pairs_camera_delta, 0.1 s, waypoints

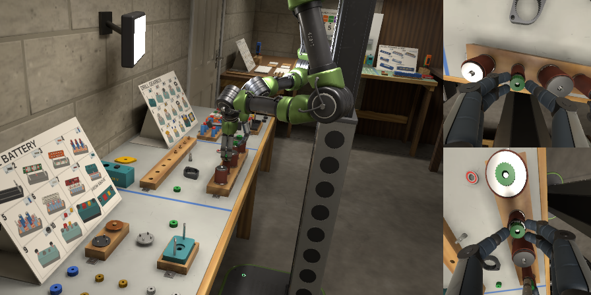R 57 -26 1581, -6 93 36, 95 17 -27, 23, tips 0 -21 145, 12 20 146, -12 19 146. L 21 28 1436, -8 94 34, 14 -33 93, 23, tips 0 22 145, 12 -19 146, -12 -19 146. Base. Camera 648, 8 -93 -36

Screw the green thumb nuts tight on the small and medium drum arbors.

R: position x=-1 y=-1 z=+0 rotation rx=+1.8 ry=-28.1 rz=-10.0 grip=+3 thumb thumb_x=+0 thumb_y=-1 thumb_z=+0 index index_x=+0 index_y=-1 index_z=+0 middle middle_x=+0 middle_y=+1 middle_z=+1 | L: position x=+0 y=-1 z=+0 rotation rx=+3.2 ry=-28.0 rz=-9.9 grip=+1 thumb thumb_x=+0 thumb_y=+0 thumb_z=+0 index index_x=+0 index_y=-1 index_z=+0 middle middle_x=+0 middle_y=+0 middle_z=+0 | base forward=-1 left=-1 turn_left=+0.0
